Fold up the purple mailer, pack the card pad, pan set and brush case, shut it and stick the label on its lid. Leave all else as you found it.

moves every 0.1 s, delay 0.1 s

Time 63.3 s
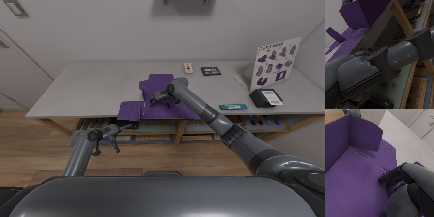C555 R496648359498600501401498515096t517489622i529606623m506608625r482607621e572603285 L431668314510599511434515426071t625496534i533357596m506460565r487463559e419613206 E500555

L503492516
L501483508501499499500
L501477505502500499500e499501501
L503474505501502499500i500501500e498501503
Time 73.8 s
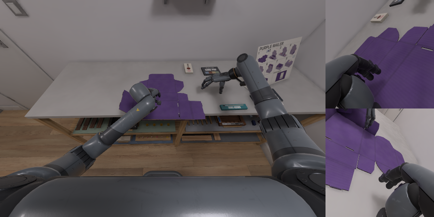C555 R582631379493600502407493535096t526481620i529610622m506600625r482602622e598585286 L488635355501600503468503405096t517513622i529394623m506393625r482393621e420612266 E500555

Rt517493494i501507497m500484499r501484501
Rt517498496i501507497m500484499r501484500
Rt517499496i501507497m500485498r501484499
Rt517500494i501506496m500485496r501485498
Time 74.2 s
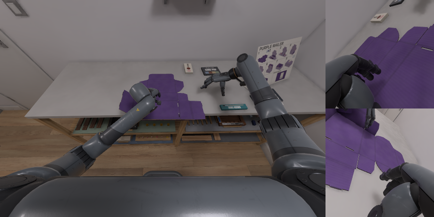C555 R582631379493600502407493535096t544472613i530614620m506583625r484584623e598585286 L488635355501600503468503405096t517513622i529394623m506393625r482393621e420612267 E500555

Rt516498492i501506496m500485495r501485497
Rt515496490i501506496m500486495r501485496
Rt516501492i501506496m500487494r501486495
Rt515502492i501506496m500487493r501486494
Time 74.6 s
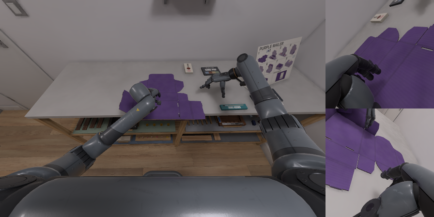C555 R582631379493600502407493535096t564472606i530618618m506564620r486565620e598585286 L488635355501600503468503405096t517513622i529394623m506393625r482393621e420612267 E500555

Rt515502491i501506496m500488492r501487493
Rt514502490i501506496m500488492r501487493
Rt514503490i501506496m500489491r501488492
R500502499t513504489i501506496m500490491r501489491 L500501499
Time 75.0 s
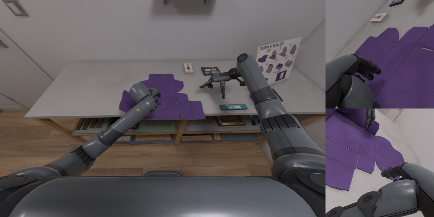C555 R582631379493600502407493535093t583476596i531621616m506549611r487548612e598585286 L488635355501600503468503405096t517513622i529394623m506393625r482393621e420612267 E500555

R496517496500501500500t512504488i501506496m500491490r501489491 L500508497500501500500
R491535492500502500500t512502487i501506496m500492490r501490490 L499517494
R488542491500502500500t511505488i501506496m500492490r501491490 L499521492500502500500
R489538492t511505487i501505495m500493489r501492489 L500521492500502500500
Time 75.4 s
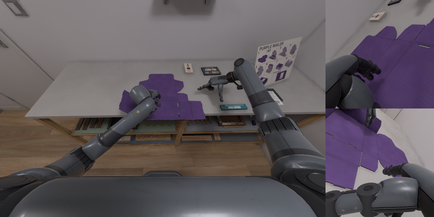C555 R580639377493600502407493536085t599481582i531627612m506537599r488534602e597588284 L488639353501600503467503406096t517513622i529394623m506393625r482393621e420613265 E500555

R491529495501501500500t510506487i501505495m500494489r500493489 L500516494
R495521498t509506486i501506494m500496490r500494490 L500512496
R496516500t508505485i501509491m500498492r500497492 L500509497
R496514501t507505485i501509491m500500494r500499493 L500508497
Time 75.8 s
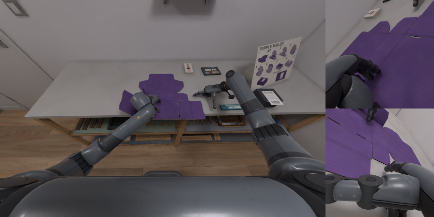C555 R577653375493600503408493538075t613490565i532634605m506529585r489524587e594594282 L488647351501600503466503406096t517513622i529394623m506393625r482393621e419614260 E500555

R497508500t506506485i501507492m500501495r500500495 L500505498
R498502500t506507485m500501496r500501495
Rt505507485m500502496r500501495
Rt504508485m500502496r500501496
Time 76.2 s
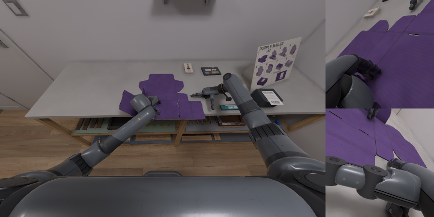C555 R576656375493600503408493538073t621496549i533642597m506530579r489524580e593594282 L488648350501600503466503406096t517513622i529394623m506393625r482393621e419615260 E500555

Rm500502496r500501496
R500500500m500502496r500502496
Rm500502496r500502496
Rm500502496r500502496
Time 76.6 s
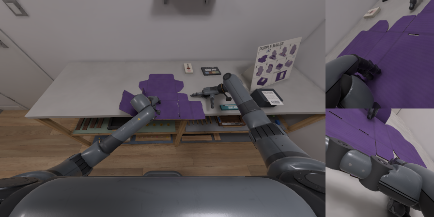C555 R576656375493600503408493538067t625504534i533642596m506533573r488526574e593594282 L488648350501600503466503406096t517513622i529394623m506393625r482393621e419615260 E500555

Rm500503496r500502496
Rm500503497r500502496
Rm500503497r500502496 Lt501500499
Rm500503497r500502496
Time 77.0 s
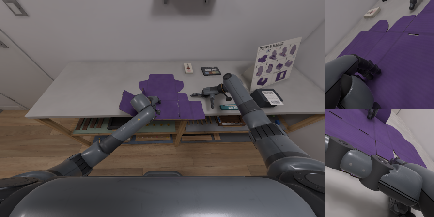C555 R576656375493600503408493538069t625504534i533642596m506536568r488529569e593594282 L488648350501600503466503406096t517513622i529394623m506393625r482393621e419615260 E500555

Rm500503497r500503497
Rm500503497r500503497 Lt501497501m500501500
Rr500503497 Lt501496502
Rr500503497 Lt501494502
